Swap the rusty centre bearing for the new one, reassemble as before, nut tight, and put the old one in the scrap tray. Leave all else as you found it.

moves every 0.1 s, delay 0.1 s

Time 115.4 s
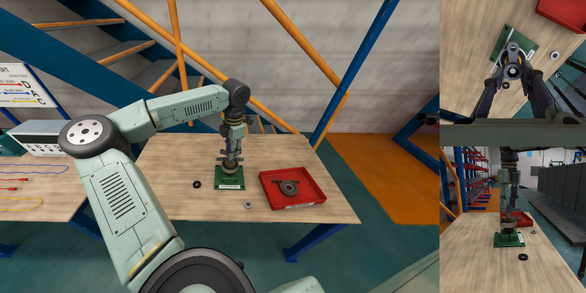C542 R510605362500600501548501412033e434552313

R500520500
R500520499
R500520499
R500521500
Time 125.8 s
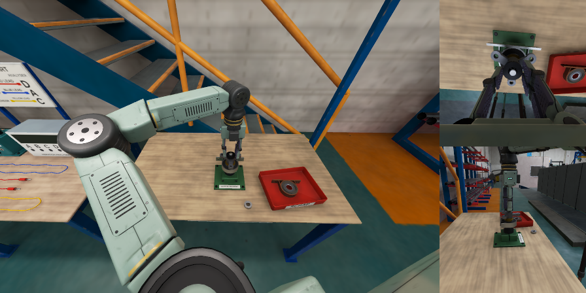C542 R510607361500600500600500505037e434551312

R500504500
R500503500
hold
hold
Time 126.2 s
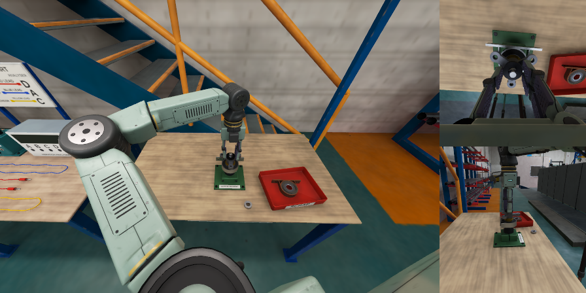C542 R510609361500600500600500505037e434552313

R500501500500500500510
R500501500500500500508
hold
hold
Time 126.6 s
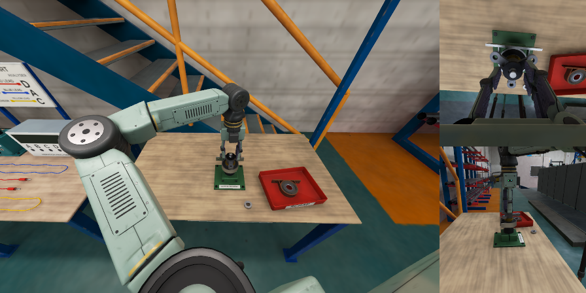C542 R510609361500600500600500505045e434552312

R500493500500500500507
R500481500
R502476496500498500500
R505480490500493500500
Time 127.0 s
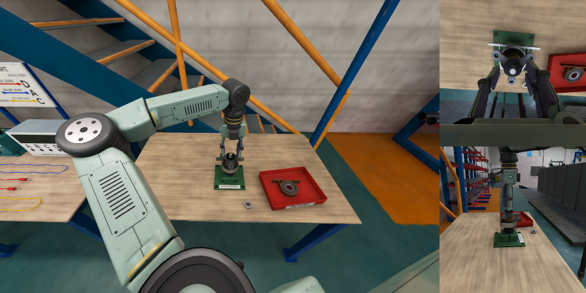C542 R510604361500600500600500506052e434550312

R508489484500489500500
R510498478500485501500e500494497
R513505474500482500500e499500499
R514509473500481500500e499502500
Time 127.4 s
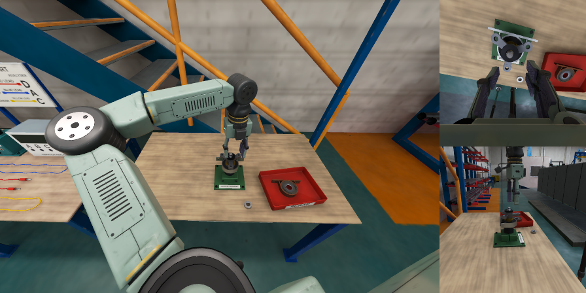C542 R514601352500600501596500526052e434546310

R514512472499481500497e500504502
R513514473499481500500e500501501
R514517473500481500500e501505504
R514520472500480500500e501513508
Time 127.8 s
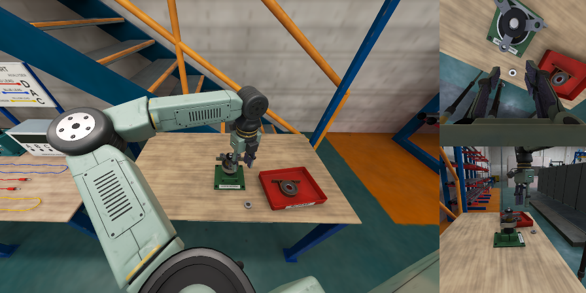C542 R520607341500600501585500552049e435547311

R514524473499481499500e503512508
R513528474499481500500e505505507
R512531475500483500500e507503507
R511535478500485500500
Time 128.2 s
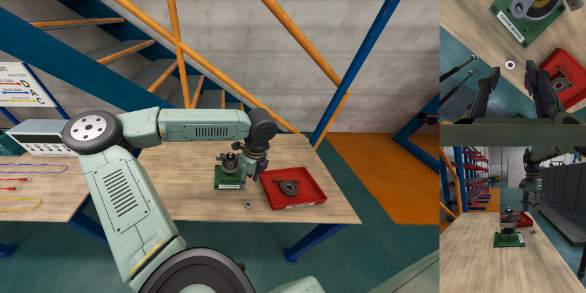C542 R526618329500600500568500573049e437550315

R507534485500489500500
R504531492500494500500
R501524496500497499500
R500517498
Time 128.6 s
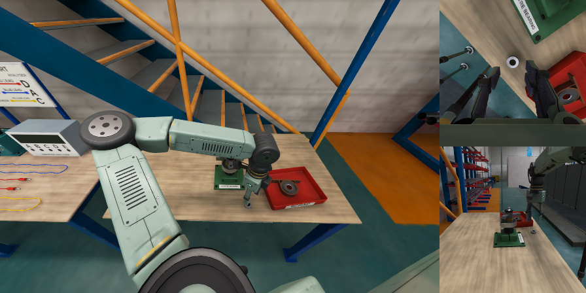C542 R528631325500600500560500580049e439553318

R500510500
hold
hold
hold
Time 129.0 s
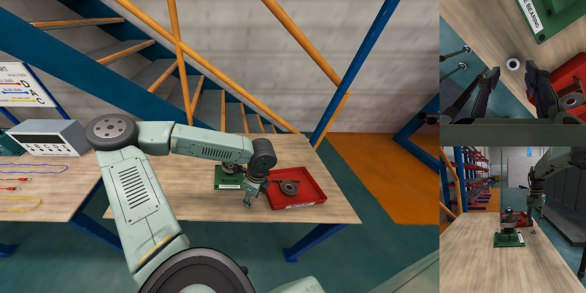C542 R528634325500600500560500580049e439554318

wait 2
R500509500
R501517500
R501521499
R500520500
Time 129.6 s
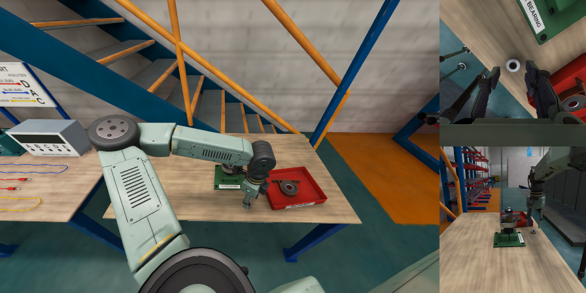C542 R528638325500600500560500580049e440557320

R500516500
R500511500
R500505500
hold
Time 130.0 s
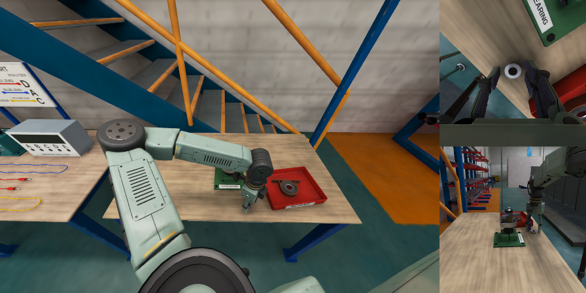C542 R528644325500600500560500580049e441559321

R500500500
R500500500500500500472
hold
R500501500
hold
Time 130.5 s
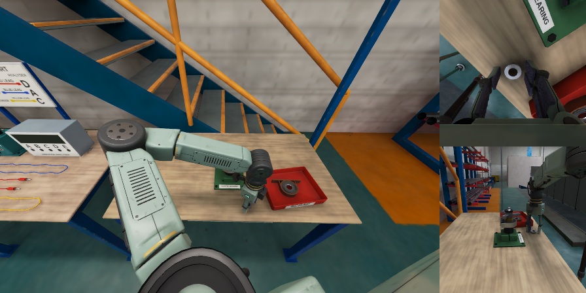C542 R528644325500600500560500580041e441559321

hold
hold
hold
hold
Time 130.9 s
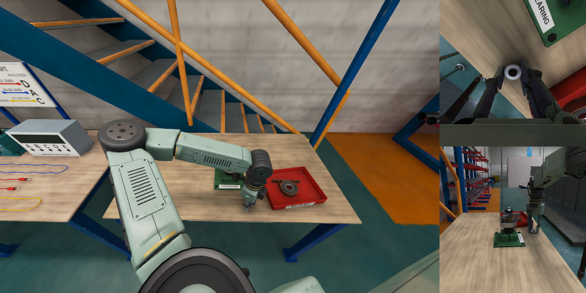C542 R528645325500600500560500580031e441560321

hold
hold
hold
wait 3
R500488500
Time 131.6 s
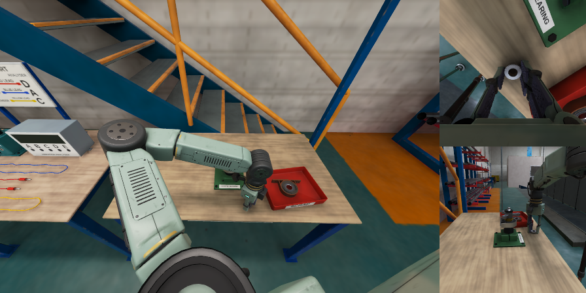C542 R528645325500600500560500580030e441560321

R500474501
R499459503500498500500e495483491
R497450505500496500500
R495446510500494500500
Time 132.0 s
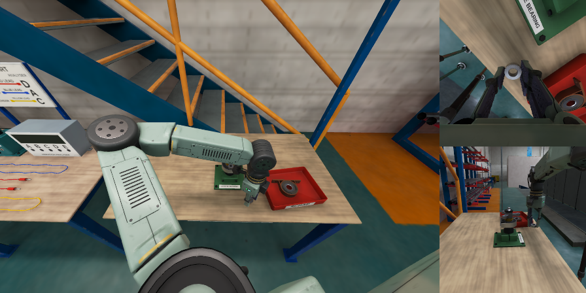C542 R527630326501600501558499582030e438553317

R493447513499491501500
R491450519499487501500e496483488
R489455524500484500500e494499494
R487465527500482500500e494503496
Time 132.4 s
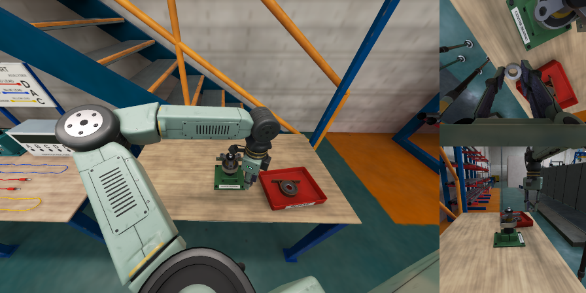C542 R524608334500600500543500590030e436547312

R486474528500480500500e497496495
R485483528500480501500
R486488528500480500500
R486493529500481500500
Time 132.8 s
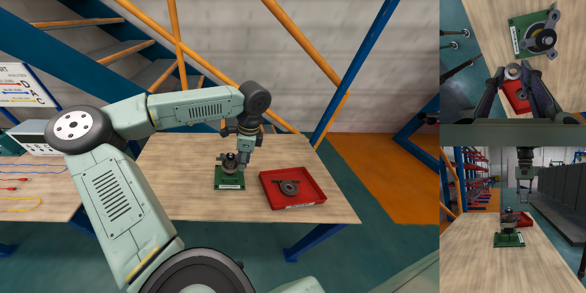C542 R518600345500600500515500599030e435544310

R486497527501481500500
R487500525501482501500
R488502523501484501500
R491503519500488500500
